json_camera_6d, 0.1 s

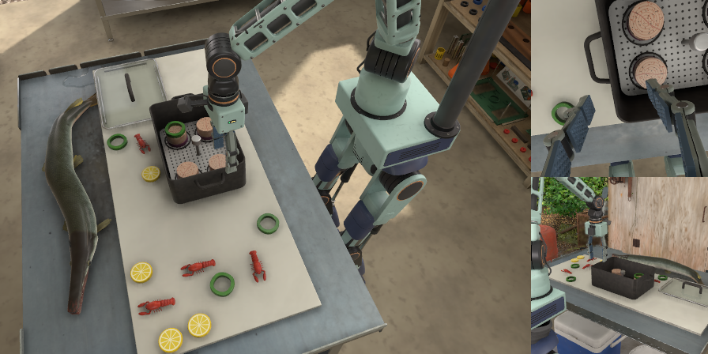R -99 -57 1029, -7 61 79, -42 -73 53, 71. Base. Camera 957, 1 -59 -81
{"arm": {"position": [-0.099, -0.057, 1.029], "rotation": [-0.905, 0.296, -0.304, -0.420, -0.734, 0.534], "gripper": 0.071}, "base": [0.000, 0.000, 0.000]}

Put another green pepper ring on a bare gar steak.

{"arm": {"position": [-0.062, -0.024, 1.009], "rotation": [-0.875, 0.364, -0.318, -0.482, -0.707, 0.518], "gripper": 0.071}, "base": [0.000, 0.000, 0.000]}
